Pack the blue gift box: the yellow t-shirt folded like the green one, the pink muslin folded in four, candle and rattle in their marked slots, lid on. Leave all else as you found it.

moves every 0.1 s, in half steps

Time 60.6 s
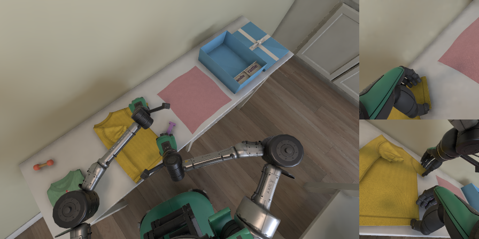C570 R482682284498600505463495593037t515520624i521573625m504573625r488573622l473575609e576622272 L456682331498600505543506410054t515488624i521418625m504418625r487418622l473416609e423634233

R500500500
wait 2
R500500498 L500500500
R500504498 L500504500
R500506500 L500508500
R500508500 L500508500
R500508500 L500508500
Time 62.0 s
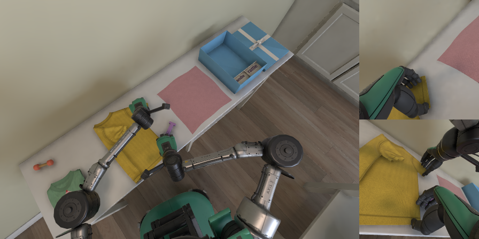C570 R482683284498600504463495593034t515523624i521571625m504572625r488569622l472571609e576623272 L456683331498600505543505410051t515486624i521420625m504419625r487422622l473420609e424635233

R499506504t501514497i500493498m500496499r500497500 Lt501486498i500507499m500504499r500503500l500503500
Rt501511498i500494499m500496499r500497500l500497500 Lt501488498i500507499m500505499r500504500l500504500
R500504502t501503500i500497500r500497500l500497500 Lt501495500m500504500r500505500l500505500
R500504500t500501500i500498500m500497500r500497500l500497500 Lt500499501i500502500
R500506502t500498501r500497500l500497500 L500506500t500505502i500499501r500499500l499500500
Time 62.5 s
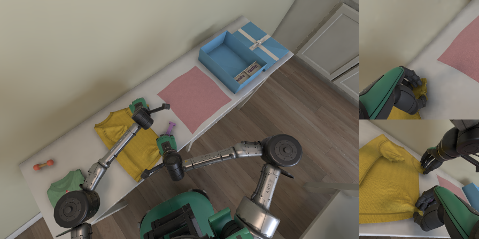C570 R482684284498600505463495593013t516537622i521564624m504567624r488564622l472567609e576623273 L456683331498600505543506410029t516471623i521429625m504426625r487428622l473426609e424635233

Ri500499500l500497500 Lt499509502i500498501l500498500
Rt500497501r500498500 L500508500t499511502m500501501
R499506502500502500500t500501500i500498500m500498500 L500510500t500505501i500501500m500500501r500503500l500503500
Rt500502500i500497500r500499500l500499500 L500512500500500502500t500498500i500503500m500501500r500505500l500505500
R500508502502500500500t500505499i500496499m500497500r500499500 L500510500t501492499i500506499m500502499r500505500
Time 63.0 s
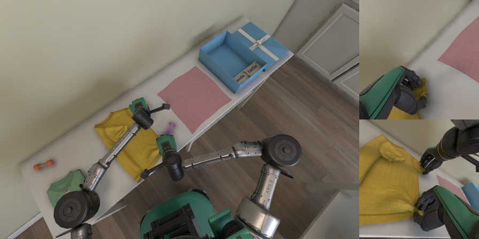C570 R481684285498600505464494593010t516538622i521562624m504564624r488562622l472564609e575623273 L456683331498600506543506410031t515474623i521428625m504426626r487429622l472428609e424635233

R500508502t501505499i500496499m500497500r500498500l500498500 Lt501488498i500507499m500504499
Rt500504499 L499510502502500501500t501489498i500506499r500502500l500502500
R499506502500500500500t500503500i500497500m500498500r500498500l500498500 Lt501493498i500505499m500504499r500503500l500503500
Ri500497500r500498500 Lt500495499i500504499m500504499r500503500l500504500
R500506502500500502500t501503500i500497500m500498500l500498500 L500506500502500500500m500503500r500503500
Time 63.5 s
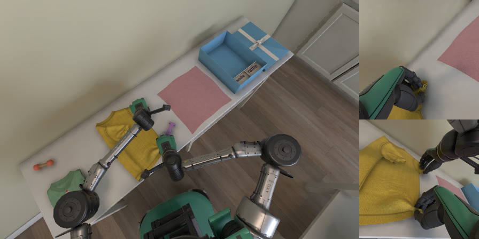C570 R481684285498600507463493593003t516542621i521558624m504561624r488559622l472561609e575623273 L456684331497600507543508410012t516461621i521437624m504432624r487434622l473432609e423635233

Ri500496499m500497499r500498500l500498500 L500508500i500502500
R500508502502500500500t501504499r500498500l500498500 Lt500498500i500503500m500502501r500502500l500502500
R500508502502500500500i499495499r500498500l500498500 L500508500500500500500t500498500m500502500r500502500
Rm500498500 L500510500500500502500t500497500i500503500m500502500r500502500l500502500
R500508502500500500500 Lt500496499i500503499m500502500r500502500l500502500
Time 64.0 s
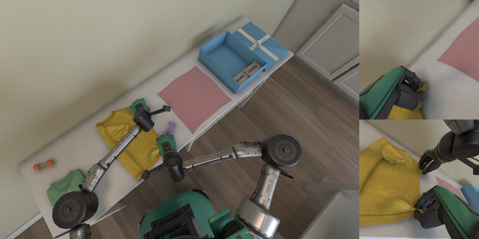C570 R481684285497600508463491593001t516542621i521558624m504559624r488556622l472558609e576623273 L456684331496600509543510410007t516458621i521439624m504435624r487437622l473435609e422635233

R500508502502500500500t501505499r500499500 L500510500500500500500i500504499m500502500r500502500l500502500
Rm500498499l501499500 L500510500502500500500m500502500r500502500l500502500
R500508502502500500500t501506498i500495498r500499500
R501508504502500501500i500494498m500497499r500499500l500499500 L499510502500500502500t501497499
Rl500499500 L500510502500500502500i499504499m500501500r500501500l500501500
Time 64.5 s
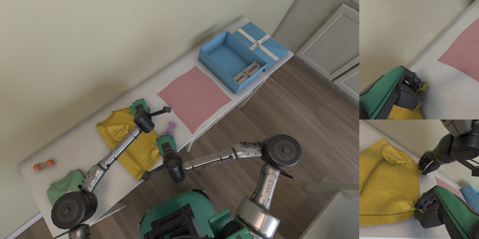C570 R481684285496599510463489592000t516543622i521558625m504558624r488555622l473557609e576624273 L456684331495599511543512410004t516457621i521439624m504437624r487440622l473438609e422635232

hold
L500510500500500500500
Lt501497499
hold
L499512502
Lm500501500
Li500504499
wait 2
